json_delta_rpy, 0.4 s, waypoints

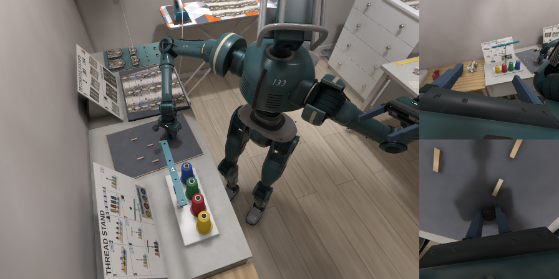R 294 -366 24, 1 -1 -100, 16 -99 1, 28. L 172 386 550, 78 -54 -33, -63 -68 -38, 110. Base. Camera 830 314 1080, -48 -38 -79, -63 77 1

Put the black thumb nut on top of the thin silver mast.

{"right": {"position": {"x": 0.4, "y": 0.1, "z": 2.5}, "rotation": {"roll": -0.1, "pitch": -0.3, "yaw": 0.1}, "grip": 0.00}, "base": {"forward": -0.1, "left": 0.1, "turn_left": 0.0}}
